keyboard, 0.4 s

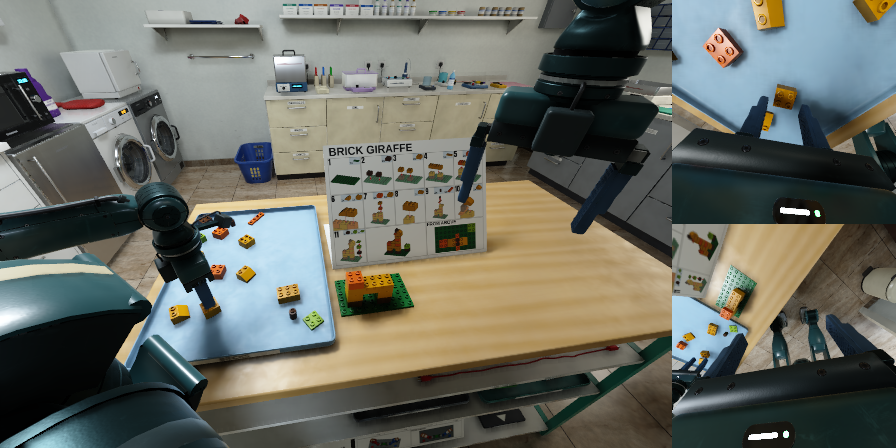R 218 167 265, 0 100 0, 84 0 -54, 110. L -265 423 339, 0 100 1, 65 1 -76, 43. Base. Camera 482, 0 59 81, 100 0 0

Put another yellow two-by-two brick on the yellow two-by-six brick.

L> f30 s1
